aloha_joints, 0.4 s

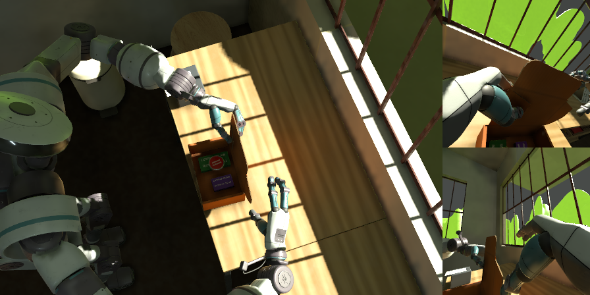R joints 103 67 -101 97 22 47 85, 685 -208 1012, -3 90 -44, 58 37 73, 119, tips 21 -13 152, 30 128 154, 6 129 155. L joints 53 51 -41 121 51 -34 75, 659 50 939, 3 -86 -51, -100 -2 -1, 3, tips 24 -47 152, 30 -70 153, 6 -71 153. Torso joints 443. Base. Camera 461 -679 2644, 8 38 -92, 96 -28 -3
[0.918, 0.882, -0.712, 2.114, 0.887, -0.602, 1.313, 0.03, 0.024, -0.047, 0.152, 0.030, -0.070, 0.153, 0.006, -0.071, 0.153, 1.796, 1.177, -1.757, 1.697, 0.392, 0.816, 1.481, 1.00, 0.021, -0.013, 0.152, 0.030, 0.128, 0.154, 0.006, 0.129, 0.155, 0.443, 0.000, 0.000, 0.000]

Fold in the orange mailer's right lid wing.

[0.914, 0.876, -0.719, 2.105, 0.882, -0.602, 1.309, 0.00, 0.019, -0.070, 0.142, 0.029, -0.052, 0.145, 0.006, -0.065, 0.151, 1.771, 1.052, -1.713, 1.494, 0.316, 1.154, 1.268, 1.00, 0.021, -0.012, 0.153, 0.030, 0.129, 0.154, 0.006, 0.129, 0.155, 0.444, 0.000, 0.000, 0.000]
